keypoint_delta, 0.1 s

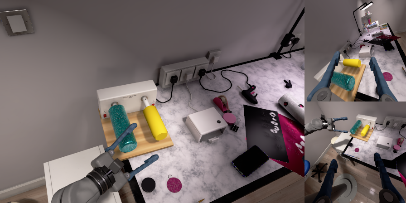R 372 447 186, -59 69 41, 56 0 83, 124. L 18 584 359, 62 16 77, 61 52 -60, 102. Camera 849, 6 74 67, 100 -8 0

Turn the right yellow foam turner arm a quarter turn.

R500500500 L536570513479476550456459502
